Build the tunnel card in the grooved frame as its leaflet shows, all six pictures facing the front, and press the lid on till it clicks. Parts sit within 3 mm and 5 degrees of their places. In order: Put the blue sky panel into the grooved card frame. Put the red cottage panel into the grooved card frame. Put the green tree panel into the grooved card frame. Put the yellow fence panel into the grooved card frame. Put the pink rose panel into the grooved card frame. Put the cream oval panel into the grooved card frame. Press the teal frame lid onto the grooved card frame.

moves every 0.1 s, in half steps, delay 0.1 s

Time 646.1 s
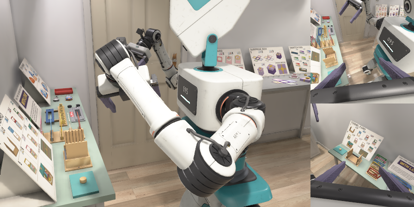C518 R458566556439562450429485569128e529586620 L487566450513565575598478502128e525566361

hold
B500500498
B500500492
B500500484
B500500477
B500500469
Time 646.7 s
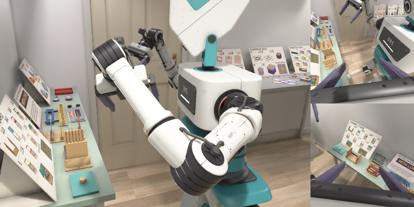C518 R461566561437562453432485572128e535586621 L485566454516565574598478498128e519566363

B500500462
R501500502 L499500502 B500500455
B500500449
B500500443
B500500438
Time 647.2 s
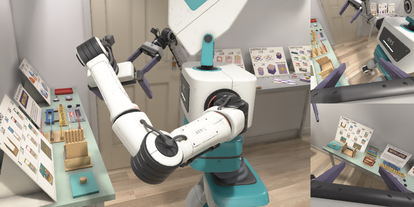C518 R476566579429561465446485583128e560587624 L480566469530565570595478480128e497566373

B500500433
B500500429
B500500425
R502500501 B500500423
B500500421
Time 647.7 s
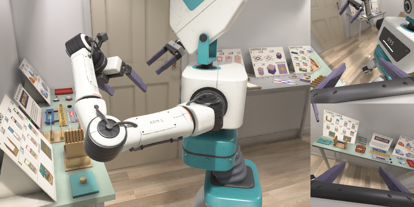C518 R505566600422561486471485595128e598587620 L478566493548565559586478454128e467566397

B500500420
B500500419
B500500419
B500500421
B500500423
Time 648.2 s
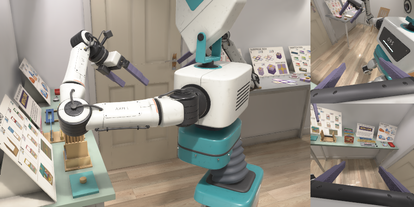C518 R542566613422561511502485599128e636587604 L484566520564565541568478430128e444566431

L500500500 B500500425
B500500428
B500500432
B500500436
B500500442
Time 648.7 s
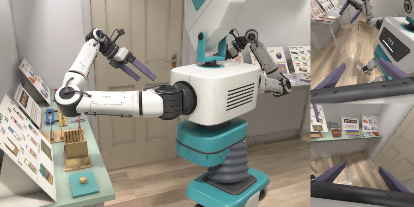C518 R577566614428561532529485595128e665587580 L495566541573565522546478414128e433566467

B500500448
R498500501 B500500454
B500500460
B500500467
B500500475
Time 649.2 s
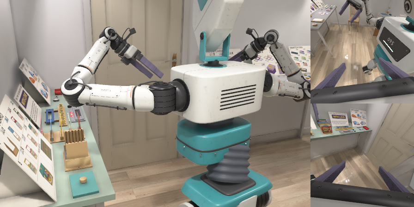C518 R598566611434561544544485588128e679587562 L505566552575565510531478407128e431566489

R498500499 B500500482
L498500499 B500500490
B502500497
B508500500
B518500500
